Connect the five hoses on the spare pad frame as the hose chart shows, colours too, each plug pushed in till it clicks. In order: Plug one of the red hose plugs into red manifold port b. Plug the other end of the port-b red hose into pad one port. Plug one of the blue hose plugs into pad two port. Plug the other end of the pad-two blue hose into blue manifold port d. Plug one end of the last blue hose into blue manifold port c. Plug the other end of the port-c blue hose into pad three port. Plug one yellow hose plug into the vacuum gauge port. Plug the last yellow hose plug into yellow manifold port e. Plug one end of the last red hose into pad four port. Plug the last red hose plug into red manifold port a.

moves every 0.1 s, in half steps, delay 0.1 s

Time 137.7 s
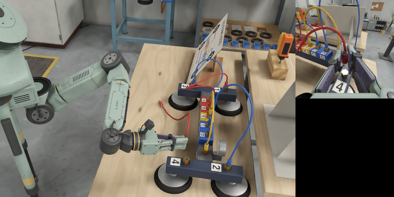C539 R536702444598513518519496402014e473675521

R511558500
R500540500
R499516501
hold
hold
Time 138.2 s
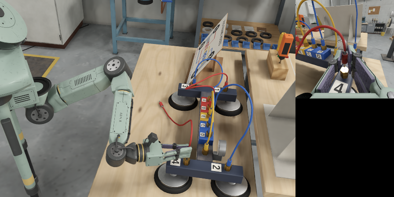C539 R538711444598509518518500402014e475679519

hold
hold
hold
R501508501499500499500
R501516501497500497500
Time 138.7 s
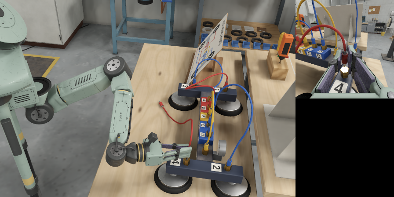C539 R538711444598509518518500402014e475679519

R500518500
R500516500
R500516500
R500518500
R501514501
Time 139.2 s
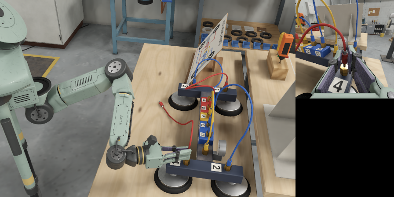C539 R538714444598508518518498402014e476682519

hold
hold
hold
R501512501
R501518501
